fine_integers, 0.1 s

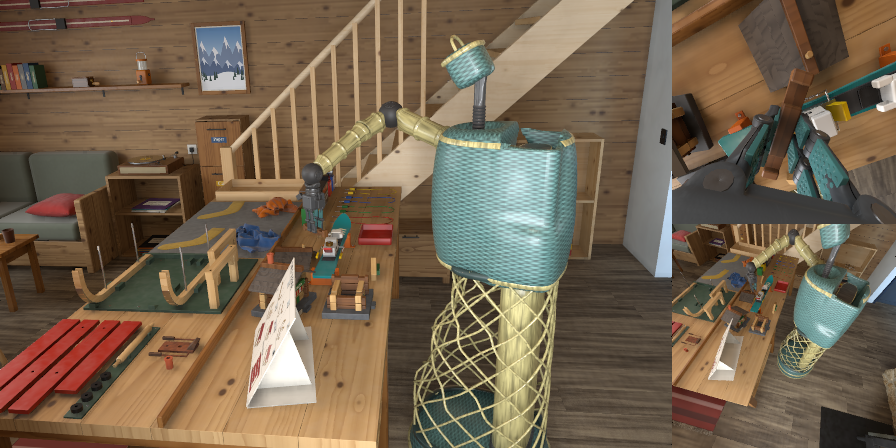R 720 -13 199, 1 -1 -100, -37 -93 1, 21. Base. Camera -394 1870 951, 45 -83 -32, -89 -46 -4
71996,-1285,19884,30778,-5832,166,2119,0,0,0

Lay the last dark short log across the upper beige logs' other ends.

67550,3325,19872,31130,-3830,90,1326,8,0,4
